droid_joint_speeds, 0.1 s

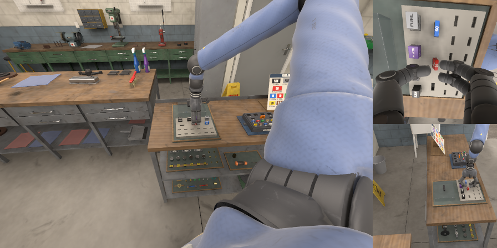R joints -35 128 14 117 -53 15 -9, 630 -511 63, 0 -1 -100, -84 53 0, 15, tips 0 -20 158, 15 18 160, -15 18 160. Torso joints 646. Base. Head -37 40. Camera 124 -58 611, 61 -46 -65, -61 -80 0

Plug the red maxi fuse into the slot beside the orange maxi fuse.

[-0.01, 0.00, -0.01, 0.00, 0.01, -0.01, 0.00, 0.90, 0.000, 0.000, 0.000, 0.000, 0.000, 0.000, 0.000, 0.000, 0.000, 0.000, 0.000, 0.000, 0.00, 0.00, 0.00]
